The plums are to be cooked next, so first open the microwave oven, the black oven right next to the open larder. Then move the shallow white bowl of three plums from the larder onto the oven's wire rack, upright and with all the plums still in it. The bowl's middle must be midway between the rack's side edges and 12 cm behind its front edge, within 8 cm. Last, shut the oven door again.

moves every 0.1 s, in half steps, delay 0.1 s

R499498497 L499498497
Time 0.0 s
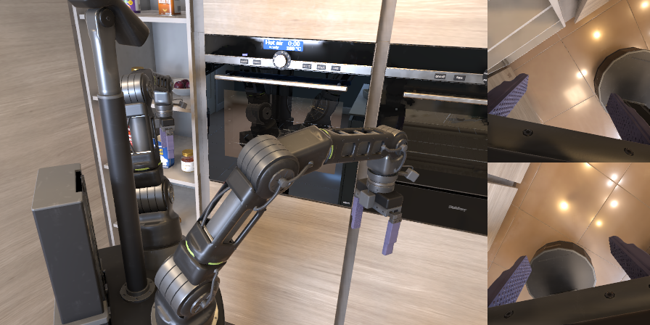C525 R583648450500600500539500408110e511575406 L423648593500600500539500408110e421566509

R499502497 L499502497
R499510497e500512500 L498510499e500512500
R499522497e500524500 L498520499e500524500
R499532497e498534499 L499530497e501534498
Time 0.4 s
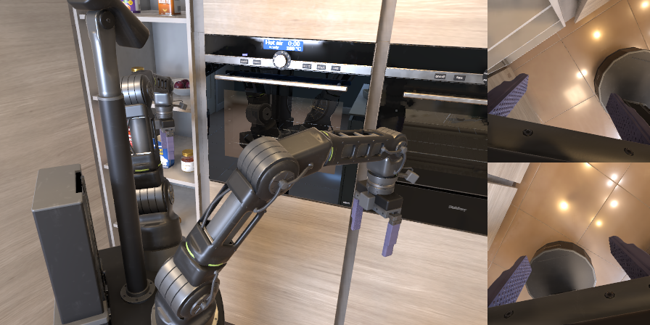C525 R583650450500600500539500408110e511576406 L423650593500600500539500408110e421567509

R498540499e500538500 L499540497e500538500
R498548499e501540498 L499548497e499540502
R499546497e501540498 L499546497e500540500
R499540497e498540499 L499540497e500540500
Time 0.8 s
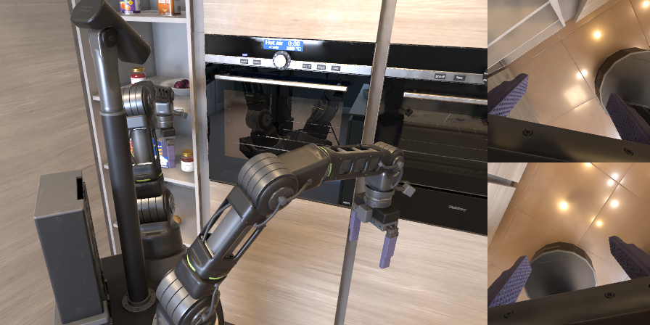C525 R583660450500600500539500408110e511584406 L423660593500600500539500408110e421575510

R499538497e498540499 L499538497e500540500
R499538497e500540500 L499538497e500540500
R499536497e500540500 L499536497e500540500
R499538497e500540500 L498536499e500540500
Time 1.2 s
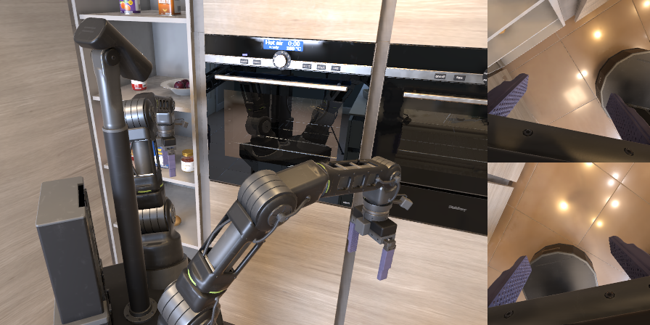C525 R583668450500600500539500408110e511593406 L423668593500600500539500408110e421584510

R499540497e500540500 L498540499e500540500
R499536497e500540500 L499538497e500540500
R498536499e500540500 L499536497e501540498
R498538499e500540500 L499536497e501540498
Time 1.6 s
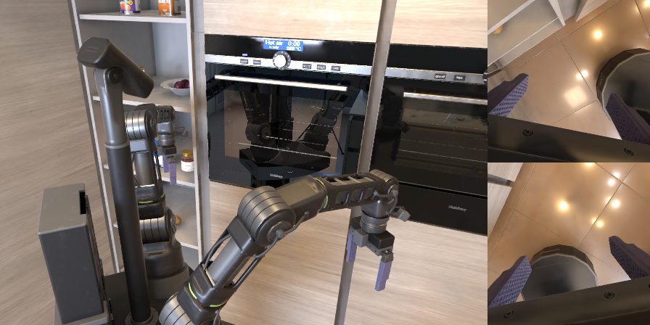C525 R583678450500600500539500408110e511602406 L423678593500600500539500408110e421593510

R499538497e500540500 L499538497e500540500
R499540497e500540500 L499540497e500540500
R499540497e500540500 L498540499e500540500
R499538497e500540500 L498538499e500540500
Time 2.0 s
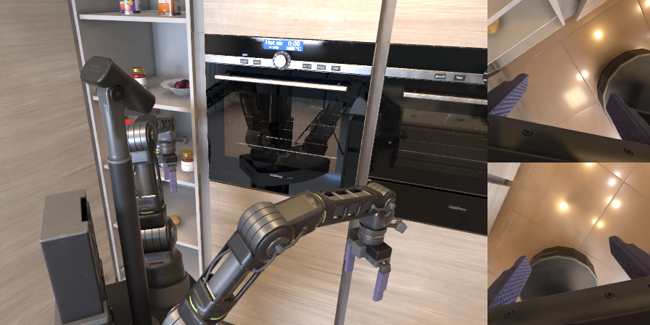C525 R583686450500600500539500408110e511611406 L423686593500600500539500408110e421602510

R498538499e500540500 L499538497e498540499
R498536499e500540500 L499536497e499540497
R499528497e500540500 L498528499e501540498
R501518498e500530500 L498516499e501530498
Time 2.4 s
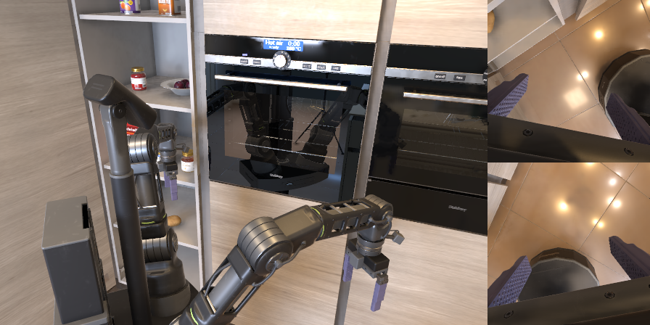C525 R582695450500600500539500408110e511620406 L423696593500600500539500408110e421611510

Re499514502 L499506497e501514498
hold
hold
hold
L500498500502498501500
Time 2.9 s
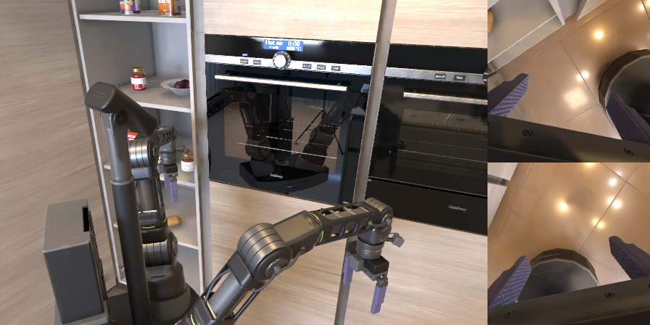C525 R583697450500600500539500408110e511624406 L423697593500600500539500408110e421615509

L502490507504494499500
L503478514510486497500
L507466522517478495500
L511454529521470495500e489498477
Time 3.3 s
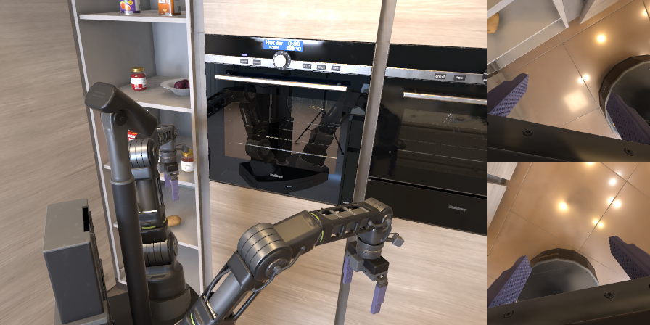C525 R583697450500600500539500408110e511624406 L424696594500600502543502410110e421615508

L512440536525464490500e484498475
L515428540529458485500e484498469
L515414541533452480500e481498463
L515404541534448472500e478500462
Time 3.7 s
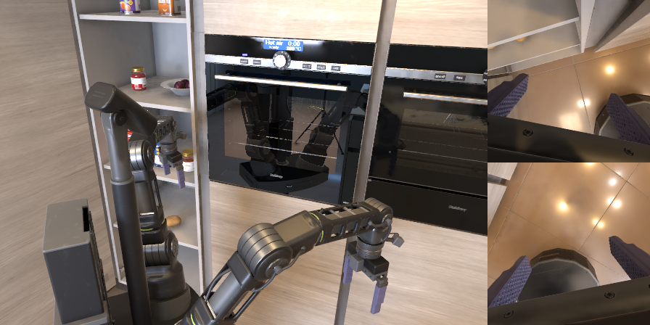C525 R583697450500600500539500408110e511624406 L427682602504597523568514428110e419614503

L513392541535444462500e472502460
L510382536533442455500e466506458
L504372529532444446500e461510460
L498370523531446439500e459514462
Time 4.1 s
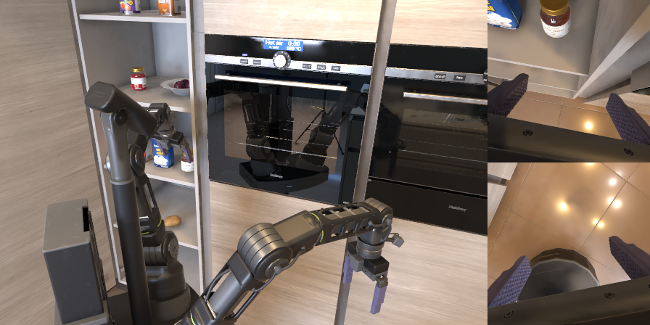C525 R583697450500600500539500408110e511624406 L430659612513585550594505466110e413614494

L490368516528448434500e456516463
L481370510524452428500e452520468
L473376505521456425500e448522473
L464384500517462423500e449524475
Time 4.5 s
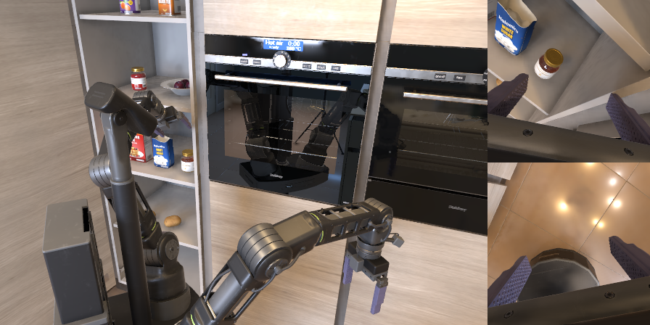C525 R583697450500600500539500408110e511624406 L428630616526562574592460501110e403618487

L459396496515468424500e452526480
L455406494511474428500e454528486
L456420493507480432500e459526489
L456434493507484441500e465522492
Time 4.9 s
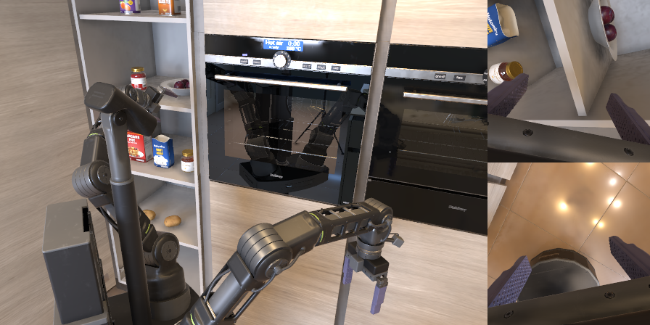C525 R583697450500600500539500408110e511624406 L421609616533539586559420514110e393623483

L460448494506488449500e470520494
L465460496504492459500e475518497
L474472497503494469500e481514500
L484482496500498481500
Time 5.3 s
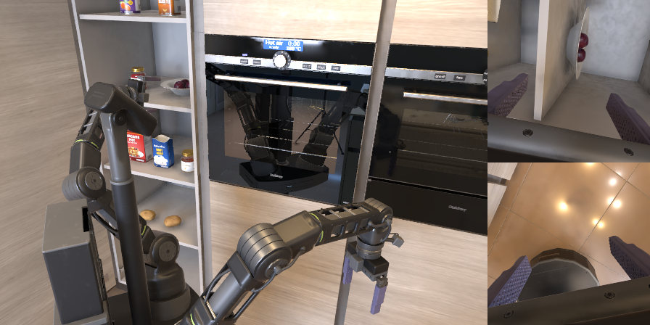C525 R583697450500600500539500408110e511624406 L411595614536519591514402515110e386628482

hold
hold
hold
hold
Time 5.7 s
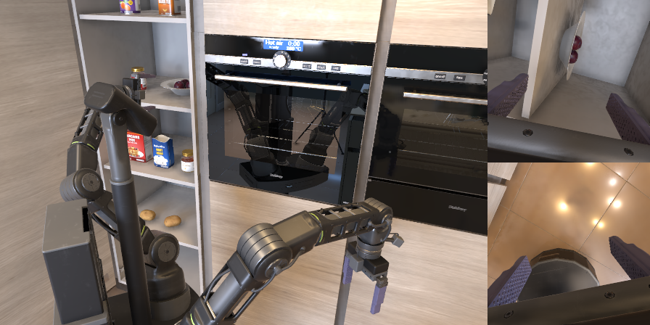C525 R583697450500600500539500408110e511624406 L409592614537516592506401515110e385629482

hold
L499498497
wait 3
Le486510503
Le469522514
L501500498e460530522
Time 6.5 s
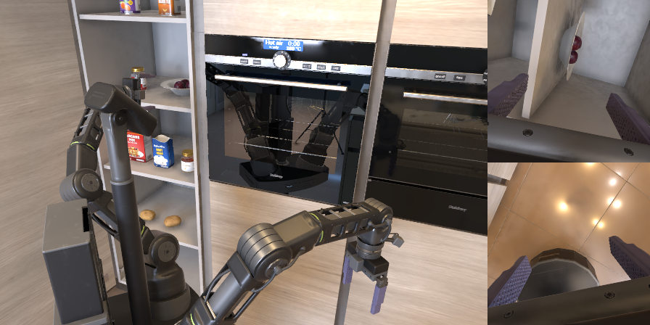C525 R583697450500600500539500408110e511624406 L409592614537516592506401515110e384630482

Le460534528
Le461536533
Le463538538
Le465538543
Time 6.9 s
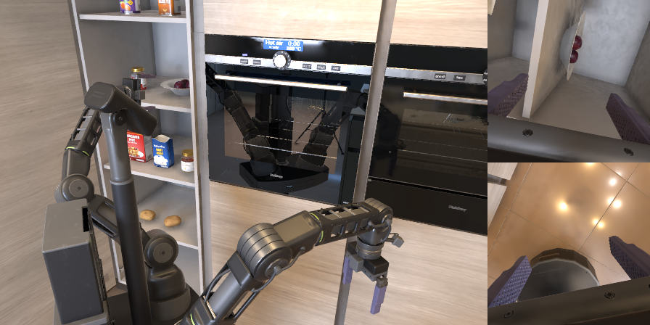C525 R583697450500600500539500408110e511624406 L409592614537516592506401515110e375637489

Le470540549
Le473540552
Le478540556
Le484540562
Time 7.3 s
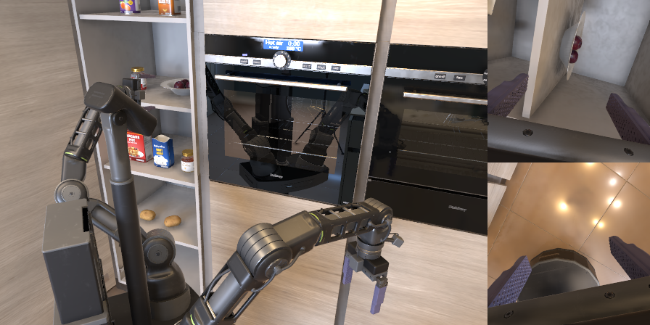C525 R583697450500600500539500408110e511624406 L409593614537516591506401515110e368646499

L501498498e491540567
L499498497500498500500e496540569
L501498498e504536572
Le507528558
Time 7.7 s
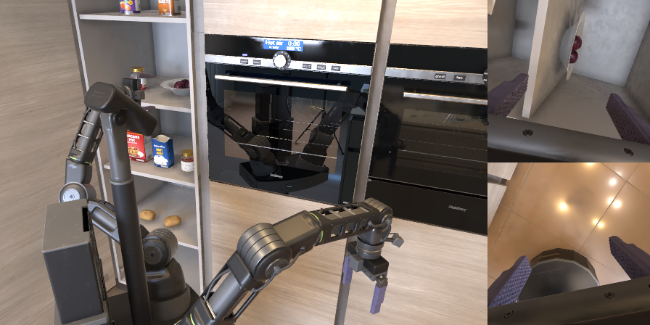C525 R583697450500600500539500408110e511624406 L409592614537516592506401515110e366655514

hold
hold
R499500497 L499498497
hold
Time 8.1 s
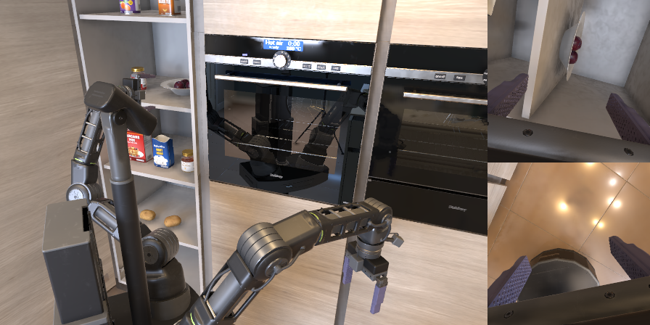C525 R583697450500600500539500408110e511624406 L409593614536516592506401515110e366658521

R498498499500500500460 L501498498500500500460
R491488501505502498460 L501498503500500500460
R481476506512504496460 L502498507500500500460e502492494
R469458516519508494500 L502496511500498500500e503486491
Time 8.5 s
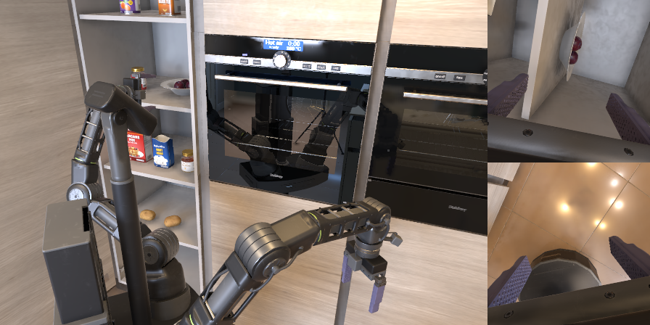C525 R581695450501600502538502408106e510623405 L409593615536516592506401515110e367658521

R460442528525510494460 L505496517e505482491
R456432539530512494460 L506496524499498502460e509478493
R457428548532514494460 L505496527497496501460e512474491
R461426556534514495467 L507496532498496499460e515474499
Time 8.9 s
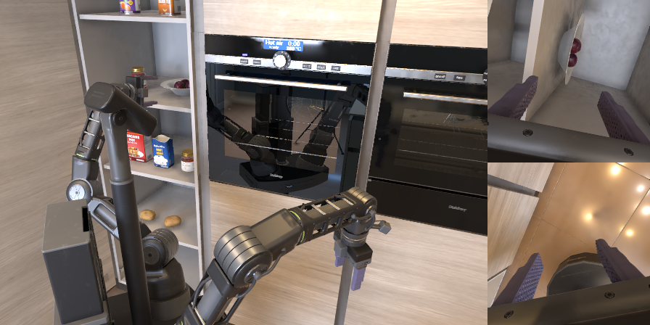C525 R572682458507597522531519407070e500618395 L410592620535518592507402516080e368654519

R464424559534514495500 L508494537497496501460
R466424564534514495500 L508494541497496501463
R471424568534514495500 L510494542497496501500
R473424569535512498500 L510494542
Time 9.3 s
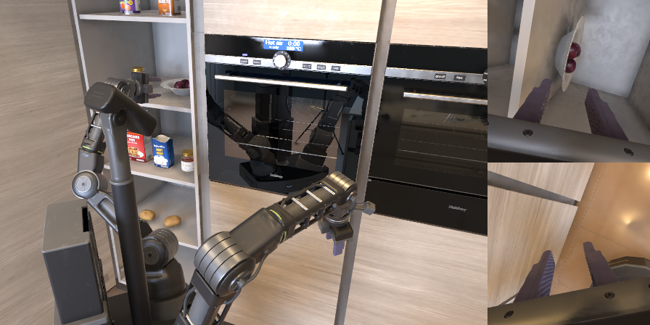C525 R564666472515588544522541411042e491617388 L412591629532520593506402519044e373648521

R475422570535512498500 L511494540499496502500
R475422574535512498500 L510496538497494501500
R475422574537512498500 L509494533
R477422575536510500500 L507494528500498500500
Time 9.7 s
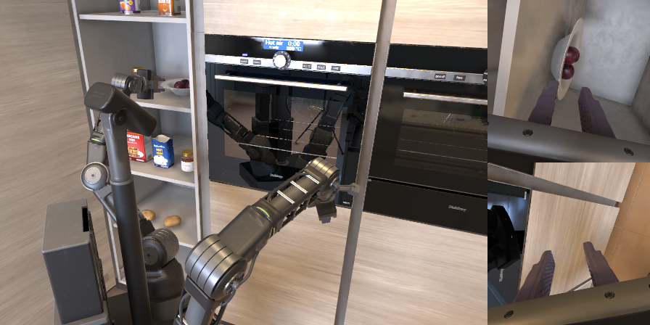C525 R559649488522574564515562423042e488616385 L414591638529523593507403522030e379643526

R479420575536510500500 L504496523500496500500
R481420576536510500500 L506496519
R482420574536508500500 L503496514500498500500
R481418576538506501500
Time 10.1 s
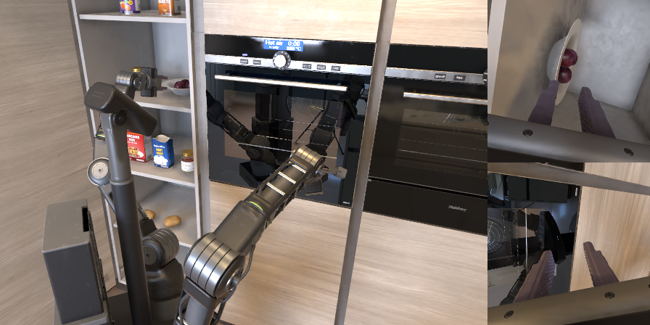C525 R554631506527555579509580441042e487616386 L415590643527523593506403522030e383641529

R482416574539506499500 L500498500
R482416572537506498500
R483418570536506500500
R483416570538504501500
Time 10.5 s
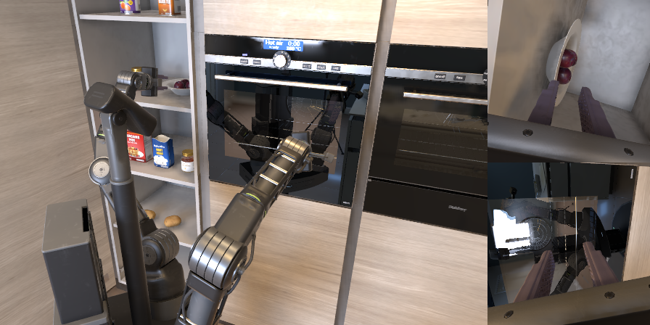C525 R550613523531532590507593465042e488615390 L415590644527523593506403522030e384640529

R484414569538504501500
R484412567537504498500
R483410564537502498500
R483410558537500498500
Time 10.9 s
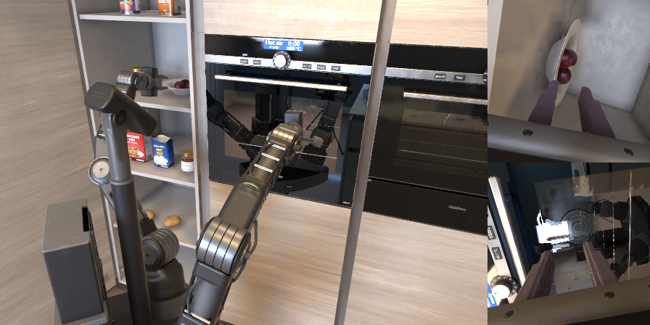C525 R546594538533507594505599491042e490615399 L415590644527523593506403522030e384640529

R486412550535500498500
R488428538531502496500
R489446524523502496500
R494468511511500498500
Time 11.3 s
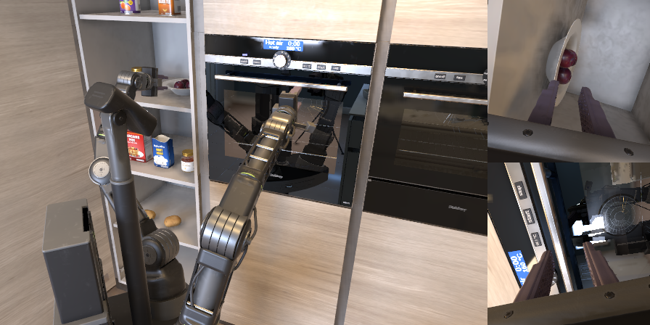C525 R543577549533484593507599514042e491616411 L415590644527523593506403522030e384640529

R500486500504500499500
hold
hold
hold
hold
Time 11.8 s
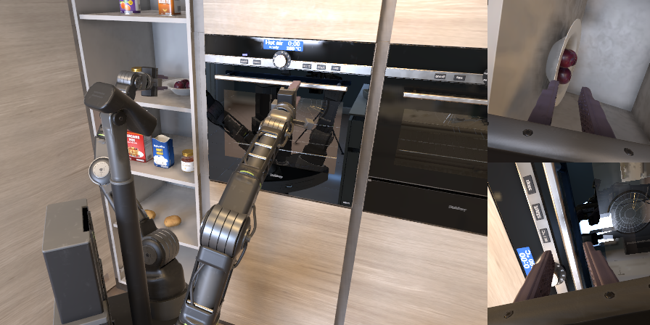C525 R543574550533481592507598518042e490616413 L415590644527523593506403522030e384640529

R501500496
hold
R501498496
R501498496
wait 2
R509496512
R518492528503500499500
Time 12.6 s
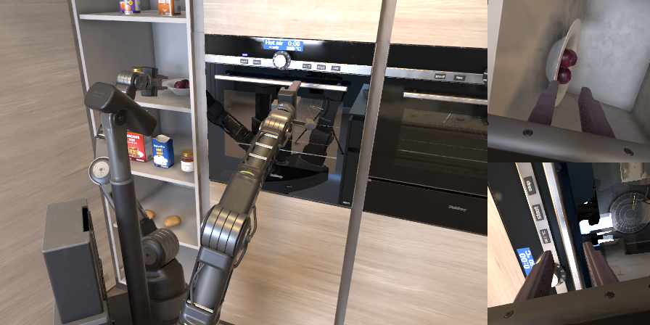C525 R543574550533481592507598518042e491616413 L415590644527523593506403522030e384640529

R524490540 L501498498
R522486544
R518488538
R513490528
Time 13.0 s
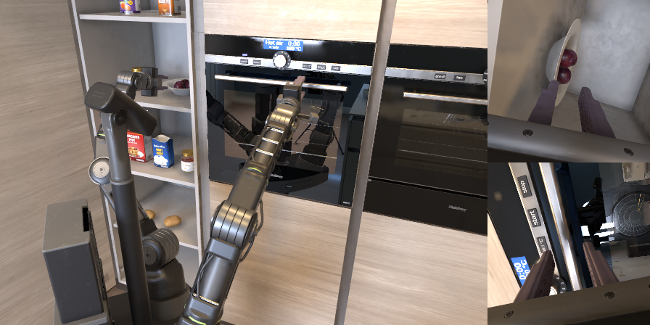C525 R548572560533480592508598518042e495620424 L415590644527523593506403522030e384640529

R511490523
R508492520
R505496510
hold
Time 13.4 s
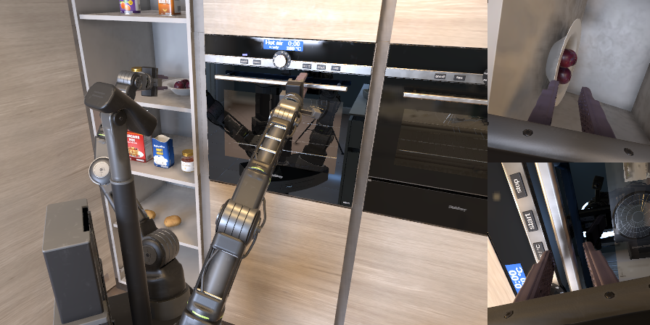C525 R550571565533480592508598518042e497625434 L415590644527523593506403522030e384640529

hold
hold
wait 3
R497498497
hold
